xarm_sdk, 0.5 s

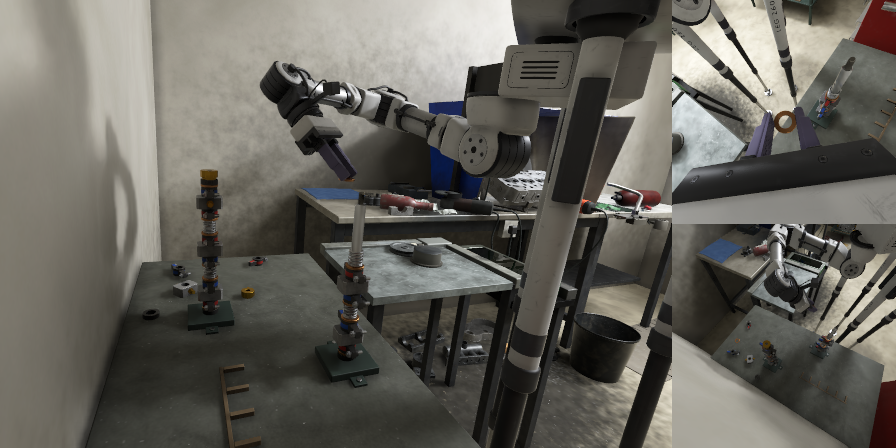R 480 169 1088, -70 -6 -71, -8 100 -1, 30. Base. Camera 159 811 1167, 45 -86 -25, -88 -48 8
arm.set_servo_cartesian([479.9, 168.7, 1087.8, -179.3, -44.5, -175.8])
arm.set_gripper_position(229)
base.move(0.0, 0.0, 0.0)

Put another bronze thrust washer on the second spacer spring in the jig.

arm.set_servo_cartesian([397.8, 244.0, 1111.6, -179.6, -45.0, -163.0])
arm.set_gripper_position(0)
base.move(-0.2, 0.0, 0.0)
